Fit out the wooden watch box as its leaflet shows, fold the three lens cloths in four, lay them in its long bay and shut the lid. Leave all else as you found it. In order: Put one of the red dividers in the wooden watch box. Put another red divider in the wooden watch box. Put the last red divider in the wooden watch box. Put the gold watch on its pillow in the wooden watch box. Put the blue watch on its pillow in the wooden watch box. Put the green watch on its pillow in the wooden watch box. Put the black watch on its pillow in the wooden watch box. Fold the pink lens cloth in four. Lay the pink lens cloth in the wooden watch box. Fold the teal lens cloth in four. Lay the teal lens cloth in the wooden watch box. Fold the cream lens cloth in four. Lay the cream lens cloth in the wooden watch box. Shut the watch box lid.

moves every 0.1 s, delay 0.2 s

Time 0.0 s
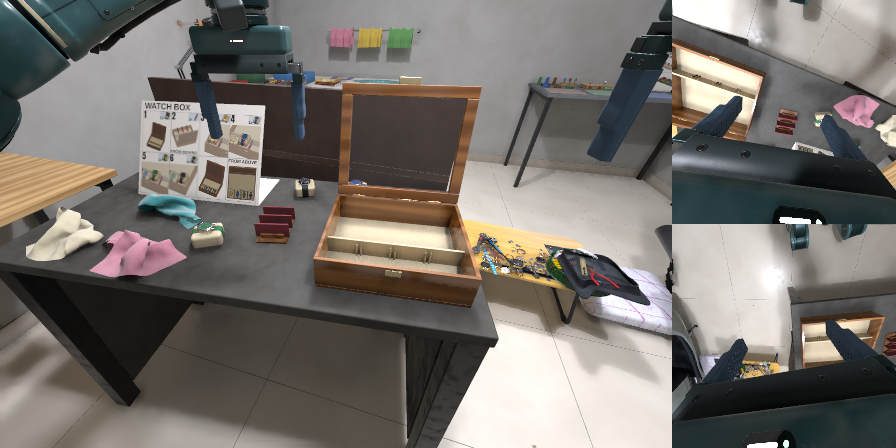C533 R576522313500600500400500504110e610485248 L471530352500600500400500504110e425508303 E503534

hold
B503502496
B511507487
B523513474
B534519461
B544523451
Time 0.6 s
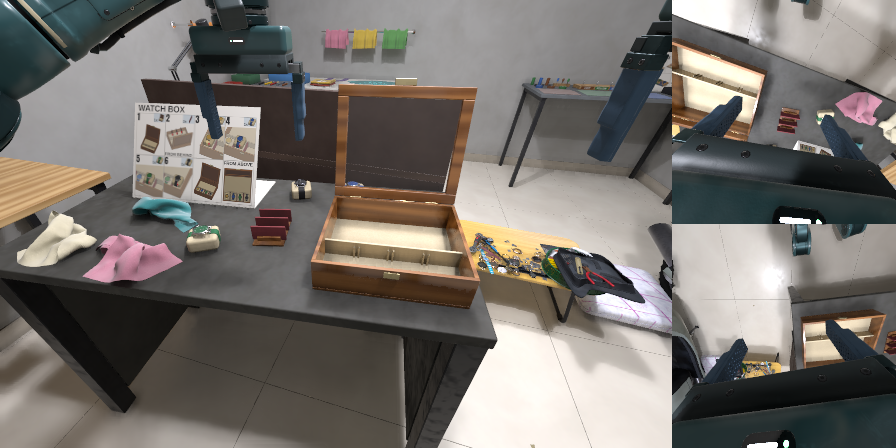C533 R576522314500600501400500504110e610485248 L471530352500600500400500504110e425508301 E503534

B550527443
B555529438
B557529436
B556529437
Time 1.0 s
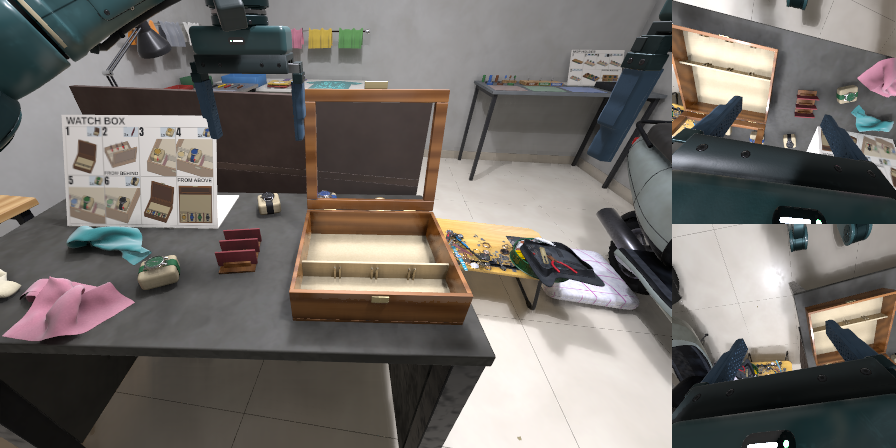C533 R576522313500600500400500504110e611485248 L471530352500600500400500504110e425508298 E503534

B552527440
B545524448
B538520457
B528516468
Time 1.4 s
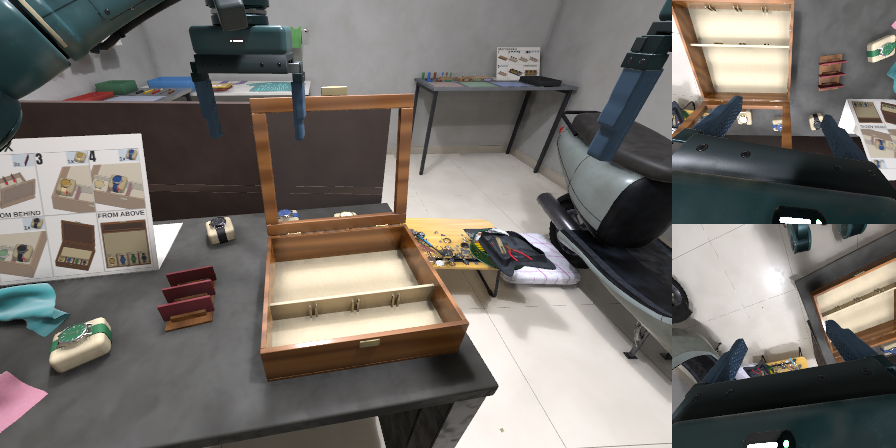C534 R576523313500600500400500504110e611485248 L471530352500600500400500504110e425508299 E503534

B516510480
hold
hold
hold
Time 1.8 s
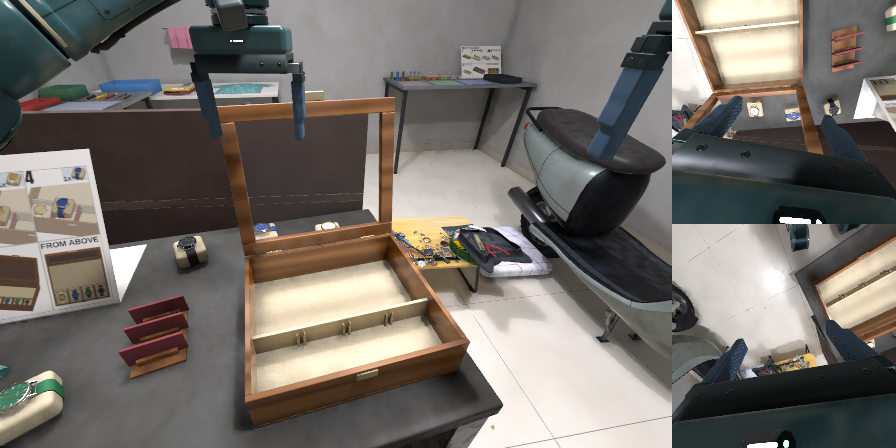C534 R576523313500600500400500504110e610485248 L471530352500600500400500504110e425508302 E503534

hold
hold
hold
hold
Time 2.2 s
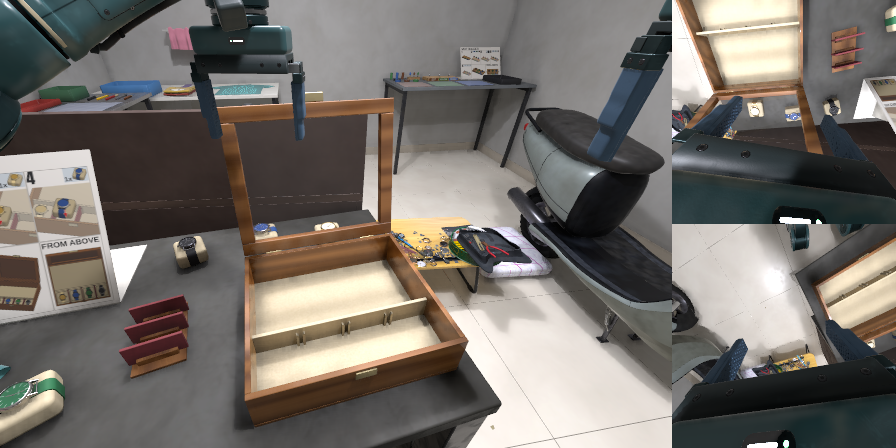C533 R576522313500600500400500504110e610485248 L471530352500600500400500504110e425508303 E503534

E512505
E537515
E565526
E581532
E574529
E549519
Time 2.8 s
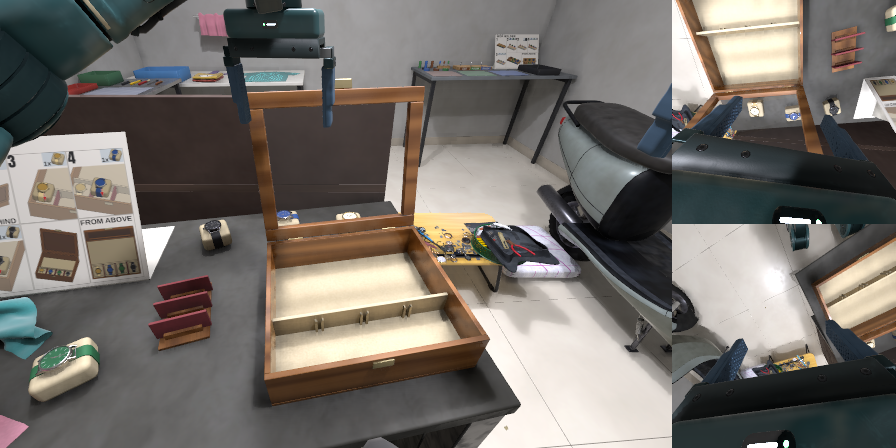C536 R586521304500600500401500516110e611484235 L486529355500600500401500516110e435507312 E510537

hold
hold
hold
hold
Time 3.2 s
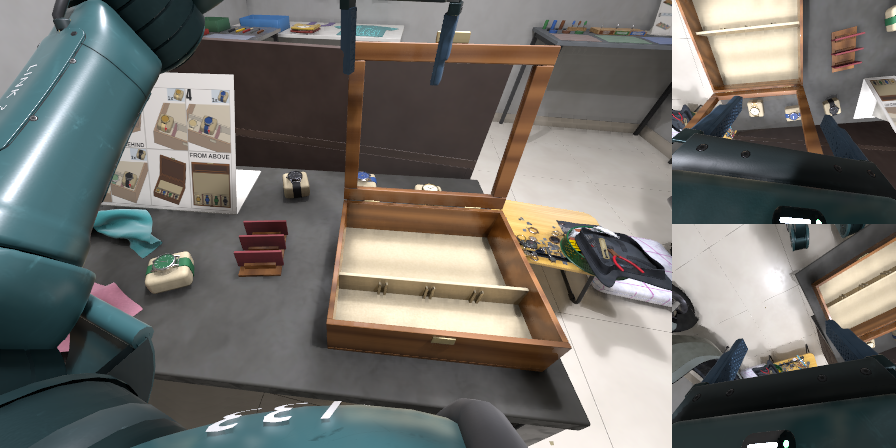C542 R602519282500600500408500540110e610482209 L518527356500600500408500540110e458505327 E525543

hold
hold
L495502498500496500497e491497499
L489504495500492500492e482495499
L482506493500487500500e474493498
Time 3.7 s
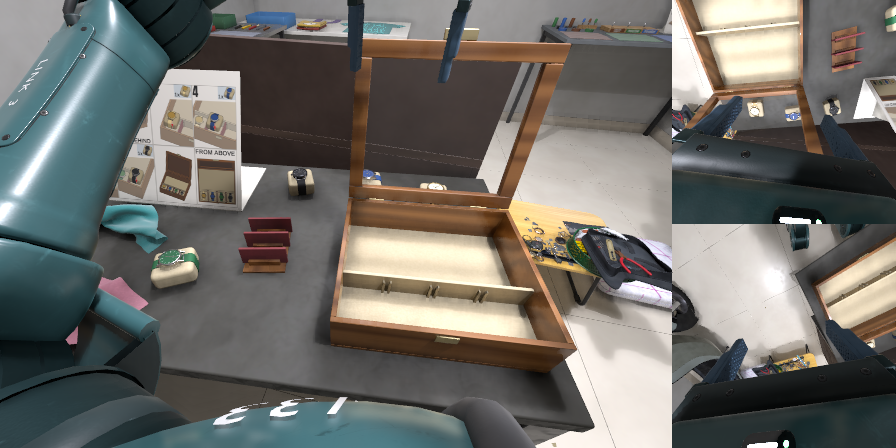C542 R603519281500600500409500541110e609482208 L520527356500600500409500541110e459505328 E525543

L478508491500484500494e469494497
L477509491500483500500e468494496
L476508491500483500495e469493494
L476508490500483500500e470493492
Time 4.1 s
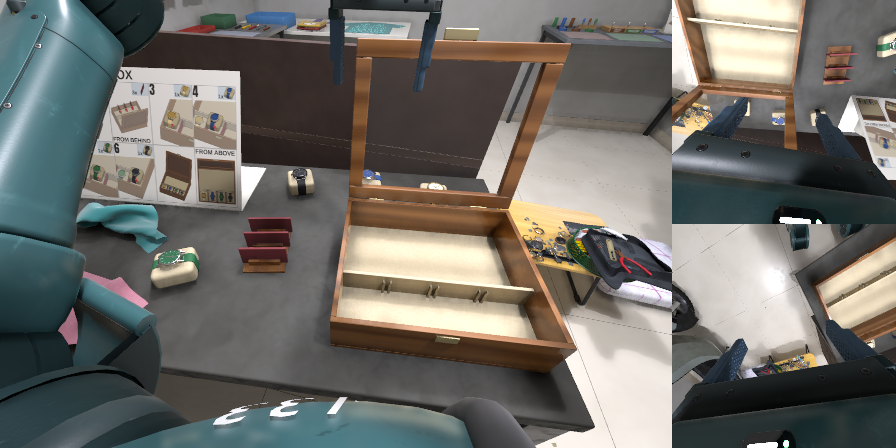C542 R603519281500600500409500541110e609482208 L512530352500600501402500521096e449502327 E525543

L476509490499483500494e471494491
L477508491499483500500e473497492
L477508491500483500495
L478510491500483500500
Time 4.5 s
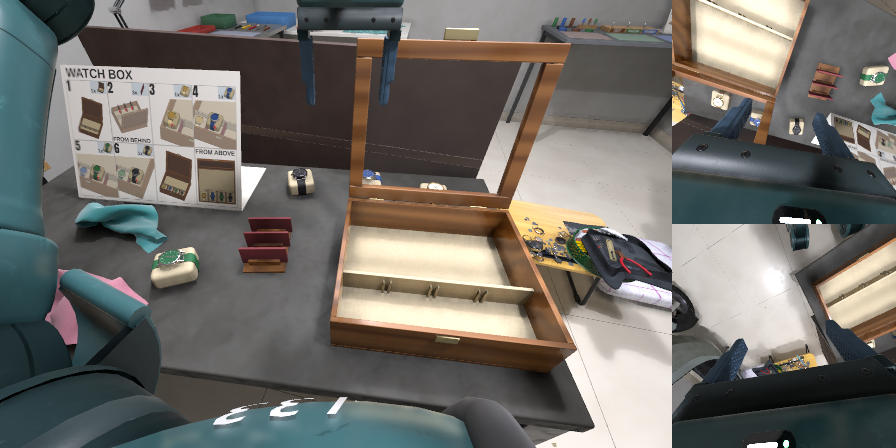C542 R603519281500600500409500541110e609482208 L502534348500600500400500496085e436500323 E525543

L479511492500483500495
L480513494500483500500
L482515495500483500495
L484517496499483500500
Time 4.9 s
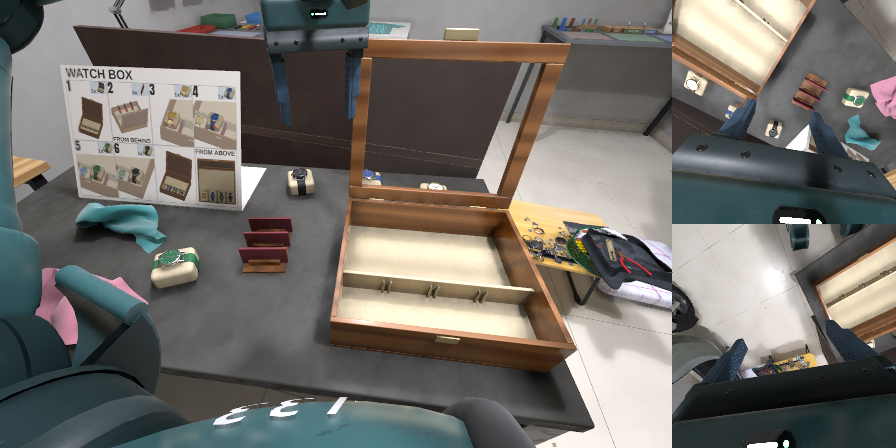C542 R603519281500600500409500541110e609482208 L492538344500600501404500471075e425501321 E525543

L485517496499483500495
L484518497500483500500
L484518497500483500495e483507494
L485518497500483500500e484506493
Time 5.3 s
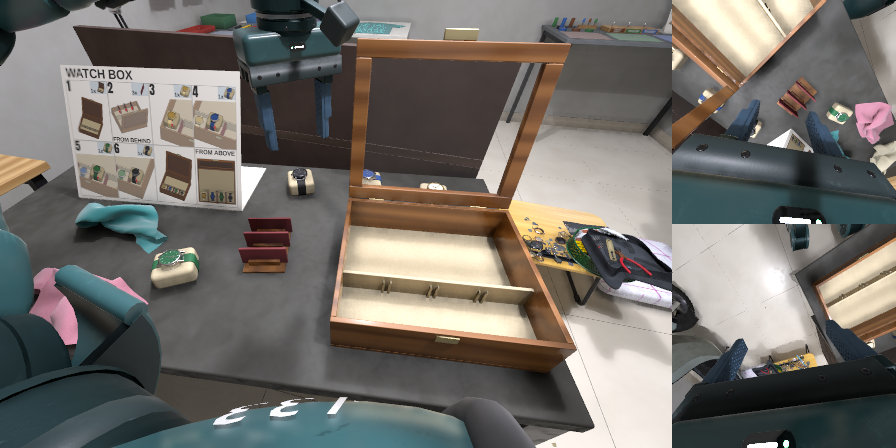C542 R603519281500600500409500541110e609482208 L485546342500600500415500447065e417505319 E525543

L485518497500483500495
L485519497500483500500
L485519497500483500496
L485518497500483500500
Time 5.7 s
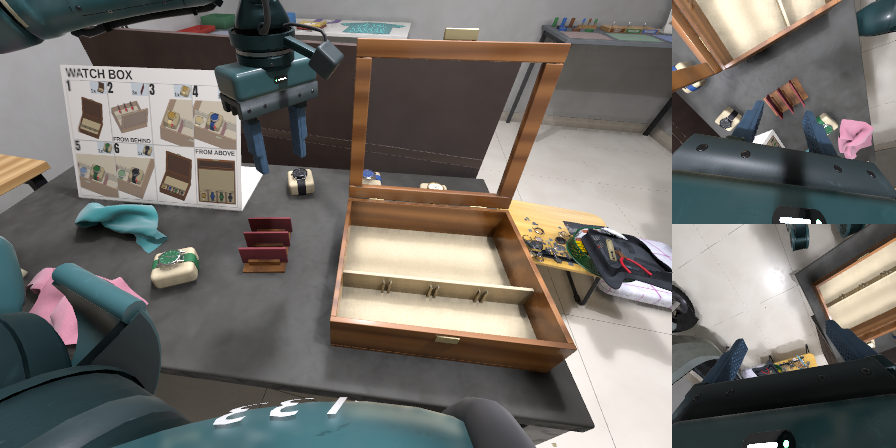C542 R603519281500600500409500541110e609482208 L479554341500600500431500428055e410509316 E525543

L485518497500483500495
L485519497500483500500
L485519497500483500495
L486521497499483500500
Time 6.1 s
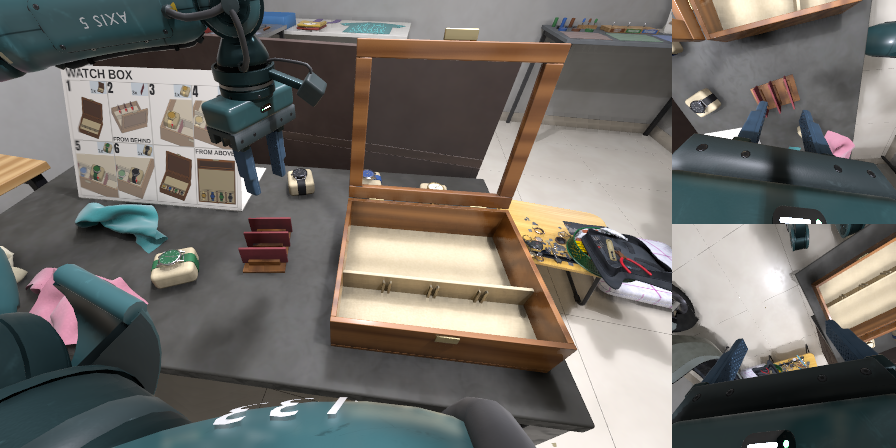C542 R603519281500600500409500541110e609482208 L472562339500600500452500413046e403514314 E525543

L488523498500483500494
L491529498500483500500
L494534498500483500495e494509497
L497536500500484500500
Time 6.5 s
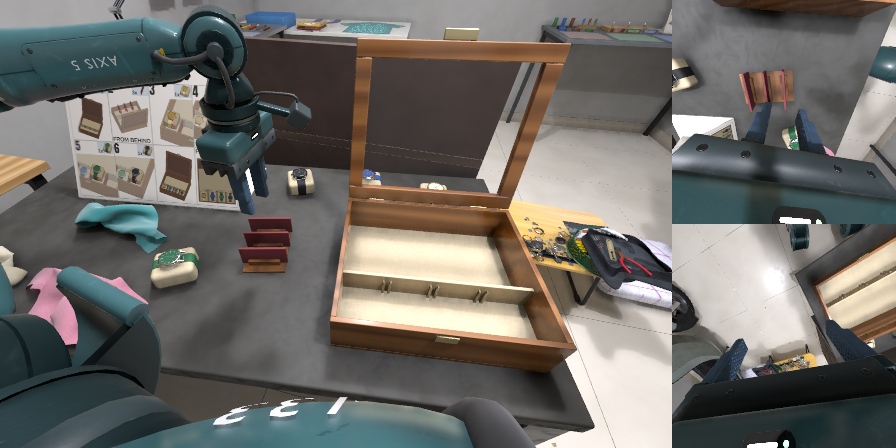C542 R603519281500600500409500541110e609482208 L467571338500600500475500403035e398520311 E525543

L499533500500486500500
L500528500500489500500
L500520500500493500500
L500511500500496500500
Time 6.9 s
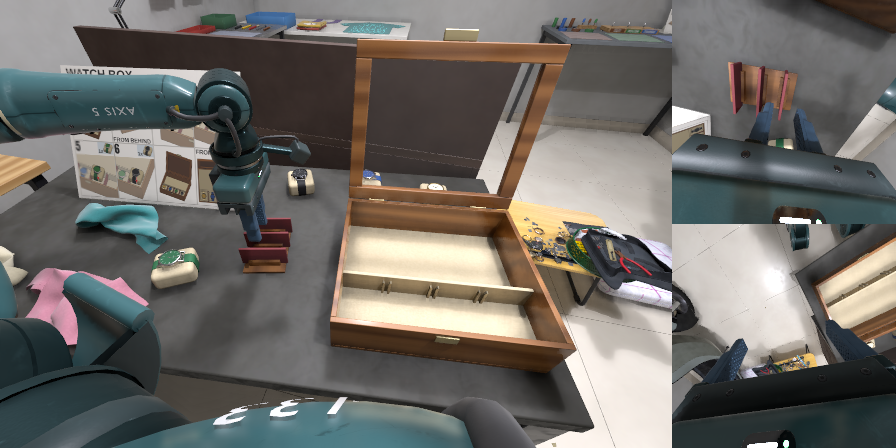C542 R603519281500600500409500541110e609482208 L466586338500600500498500400030e396524311 E525543

L500503500500499500503
L500500500
L500499500500500500495
hold
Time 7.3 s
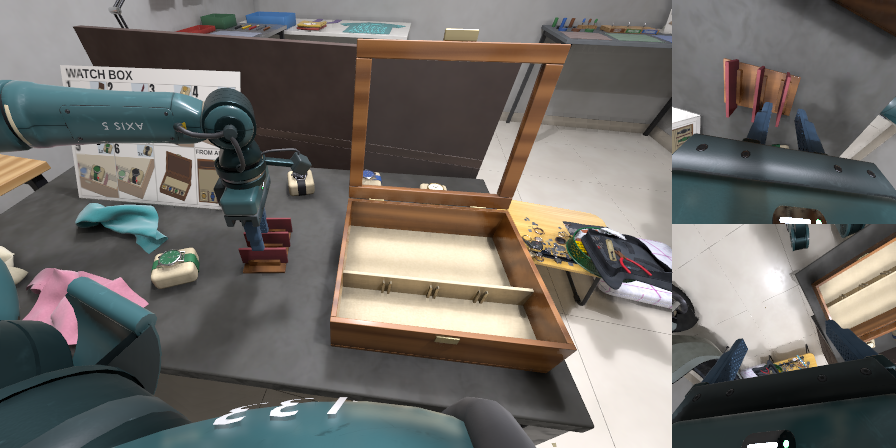C542 R603519281500600500409500541110e609482208 L466590338500600500503500400033e397525311 E525543

L500500500
hold
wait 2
L499508500500500500497
L498515501500500500505
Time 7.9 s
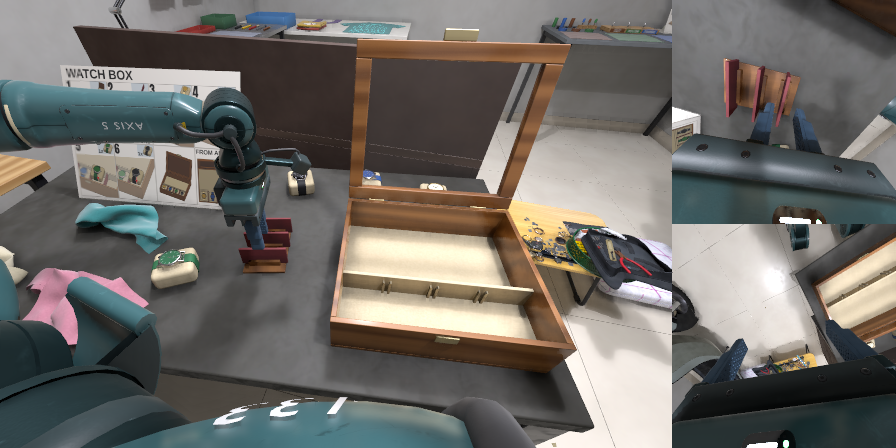C542 R603519281500600500409500541110e609482208 L466590338500600500503500400028e397525311 E525543

L498519501
L499519501
L500519500
L500518500
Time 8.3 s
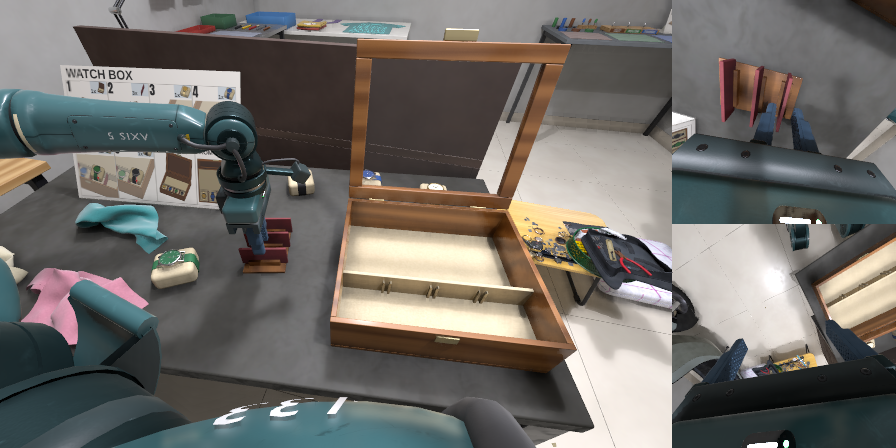C542 R603519281500600500409500541110e609482208 L465596338499600500503500400023e397527312 E525543

L500511500
hold
L500500500
hold
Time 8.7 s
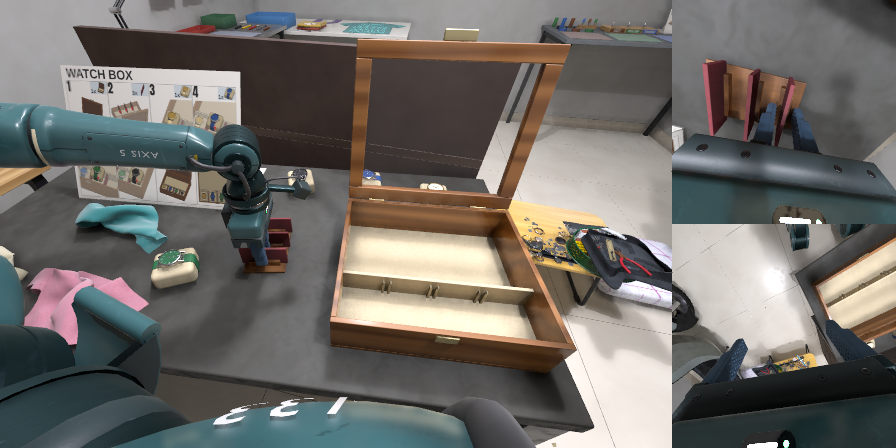C542 R603519281500600500409500541110e609482208 L465602338500600500503500400023e397528313 E525543

L500500500500500500477
hold
hold
hold
hold
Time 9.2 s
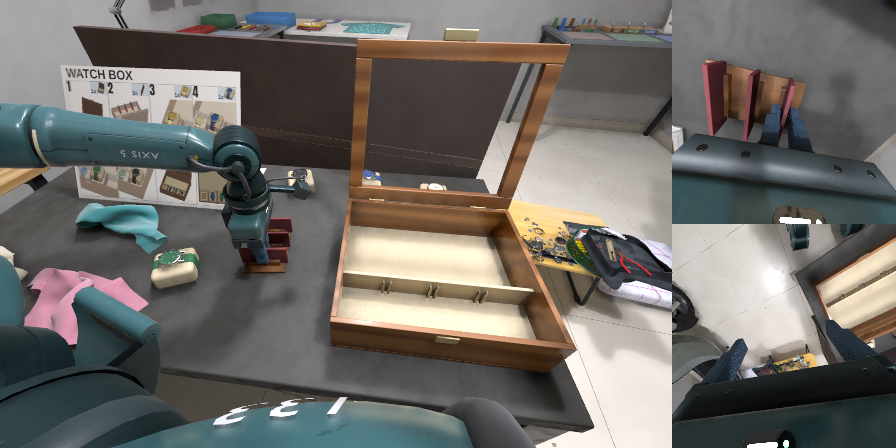C542 R603519281500600500409500541110e609482208 L465602338500600500503500400007e397528313 E525543

hold
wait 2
L500489500
L500478499
L502469498500498499500
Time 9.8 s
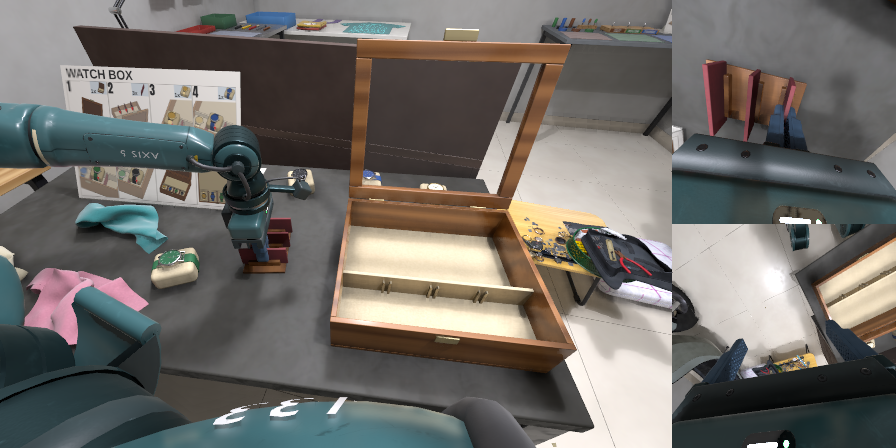C542 R603519281500600500409500541110e609482208 L465602338499600500503500400003e397528313 E525543

L505465497500496500500
L509469494500492500500
L513478491500489500500
L516484490500486500500
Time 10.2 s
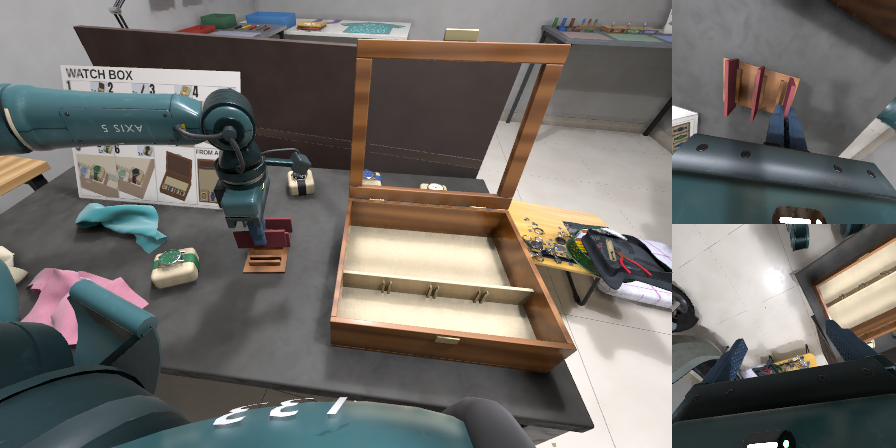C542 R603519281500600500409500541110e609482208 L466589337500600500507500400003e396526311 E525543

L519488489500484500500
L520490487499483500500
L520490487500483500500
L520491487500483500500
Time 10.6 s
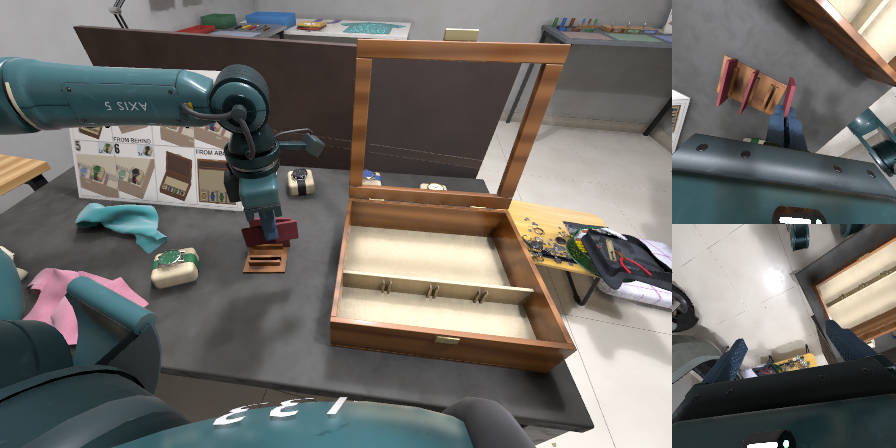C542 R603519281500600500409500541110e609482208 L474582333500600500529500404003e400522314 E525543

L521493487500483500500
L522495486500483500500
L523497486500483499500e521486508
L524499486499483499500
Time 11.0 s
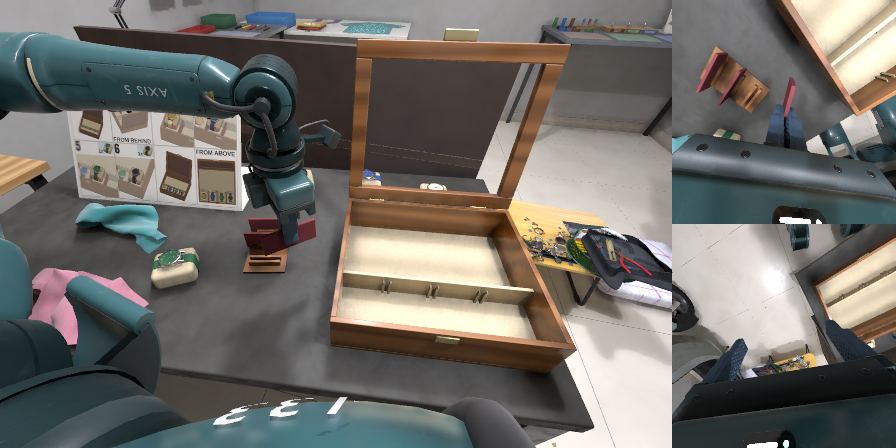C542 R603519281500600500409500541110e609482208 L483578327499600500552501414003e408517318 E525543

L525500487499482500500
L525501487500482500500
L525501486500483500500
L525501486500483499500
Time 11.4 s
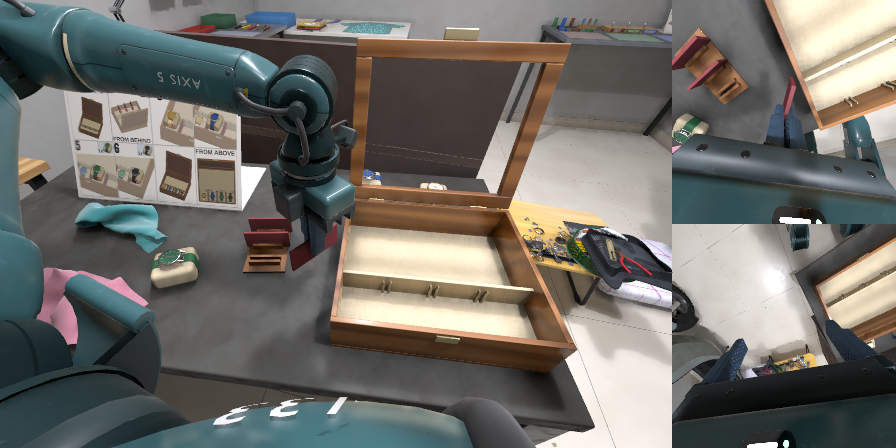C542 R603519281500600500409500541110e609482208 L493578321499600500572500431003e418511323 E525543

L525501486500483499500
L525501486500483500500e530487503
L525501486500483500500
L525502487500483500500
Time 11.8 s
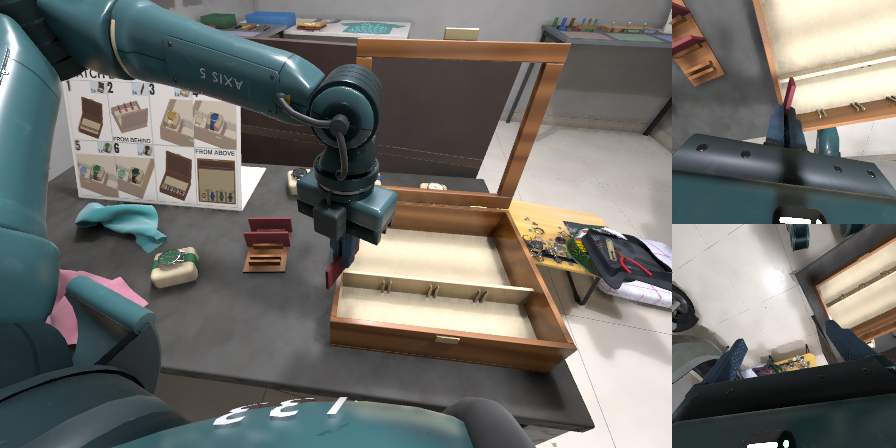C542 R603519281500600500409500541110e609482208 L504578316500600500587500451003e430507326 E525543

L524503488500483499500
L522505490500484499500
L519507493500486500500
L513508496500489500500
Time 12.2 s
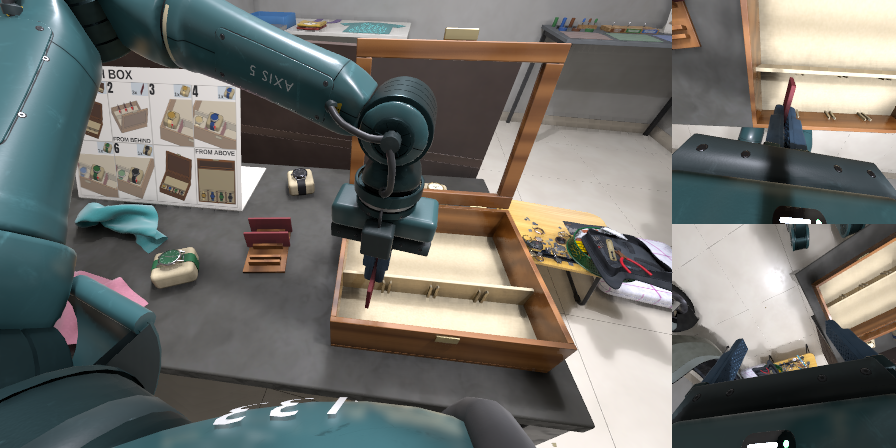C542 R603519281500600500409500541110e609482208 L515579310500600500597500474003e443503327 E525543

L509507497500492500500
L504504499
hold
L500500500500500499500
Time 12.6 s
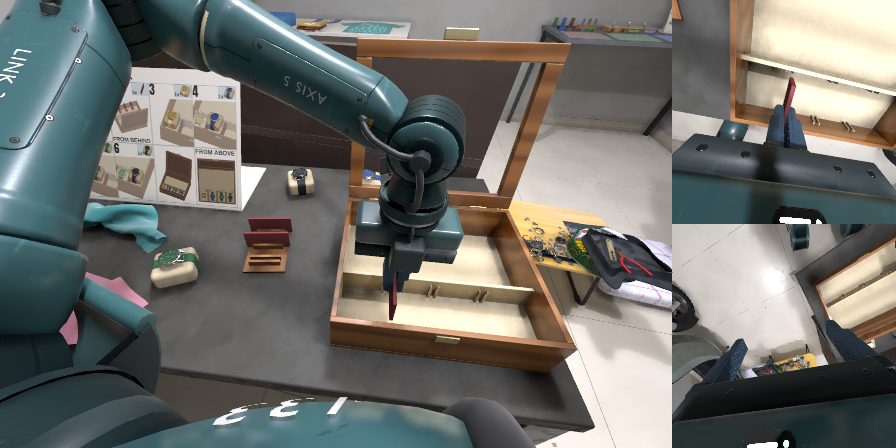C542 R603519281500600500409500541110e609482208 L520582309500600500599501489003e451503327 E525543

hold
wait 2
L500501501
L500503502
L500505503
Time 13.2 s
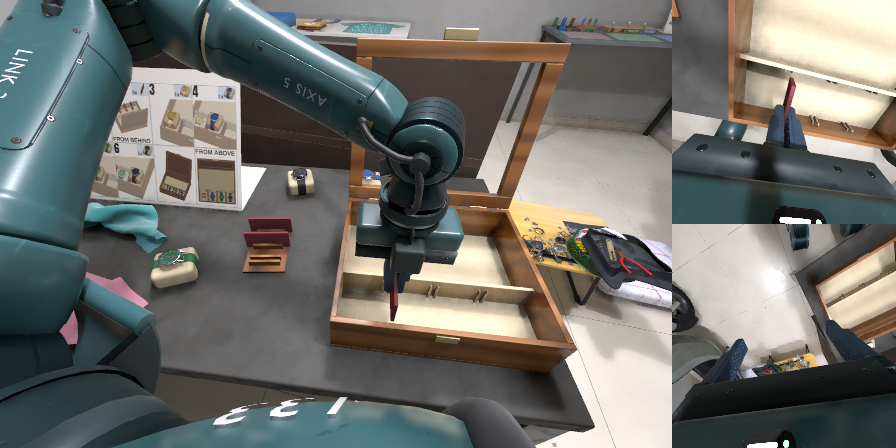C542 R603519281500600500409500541110e609482208 L520582309500600500599500489003e452503327 E525543

L499506502
L499506501
L500506500
L500506500
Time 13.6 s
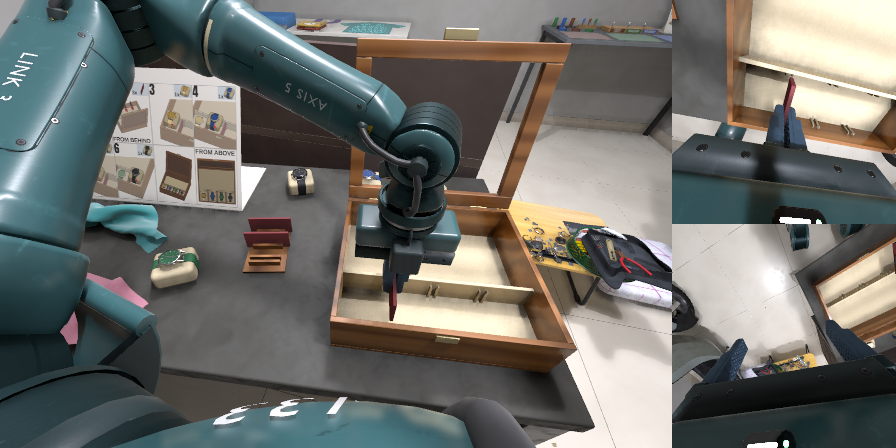C542 R603519281500600500409500541110e609482208 L520584310500600500599500489003e452504327 E525543

L500505500
L500504500
L500503500
hold
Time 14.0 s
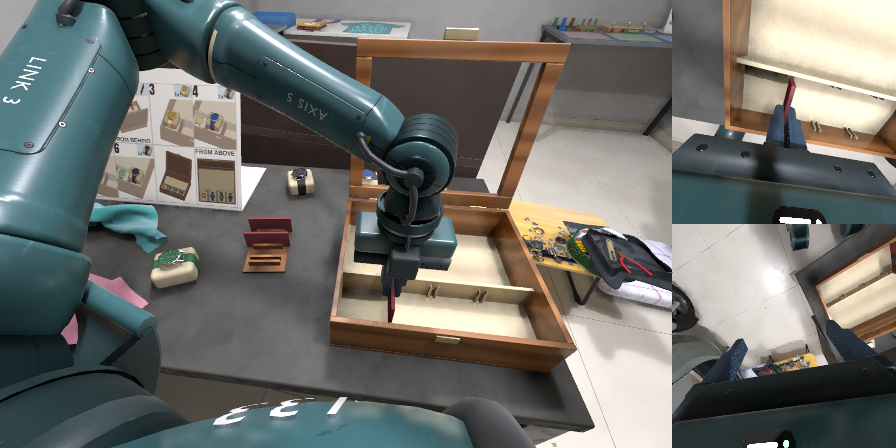C542 R603519281500600500409500541110e609482208 L520587310500600500599500489003e452505328 E525543

hold
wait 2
L500501499
L499503499
L499505500
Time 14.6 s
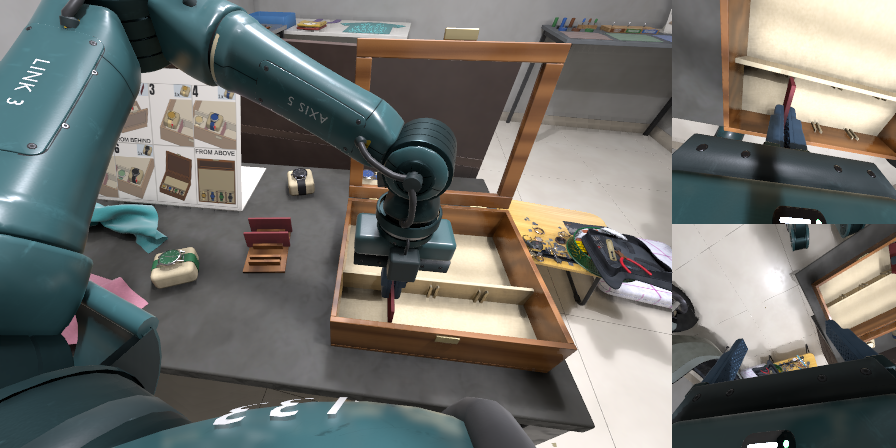C542 R603519281500600500409500541110e609482208 L520588310500600500599500489003e452505328 E525543

L500505500
L500505500
L500505500
L500506500
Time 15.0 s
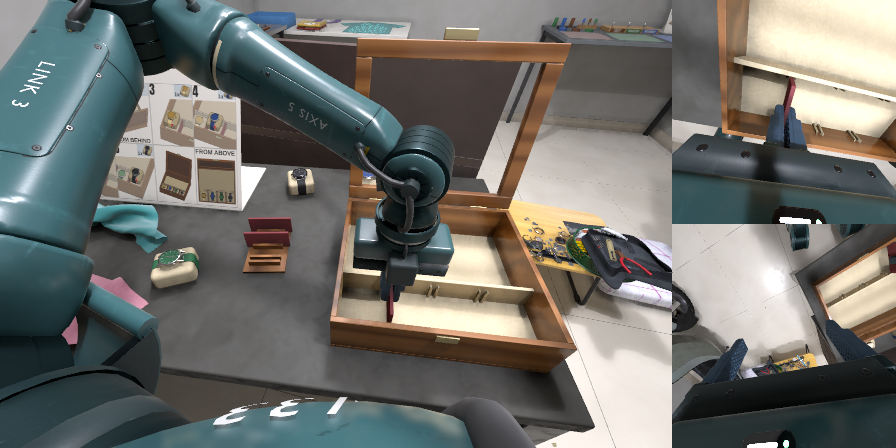C542 R603519281500600500409500541110e609482208 L520589309500600500599500489003e453506329 E525543

L500506500
L500505500
L500505500
L500505500
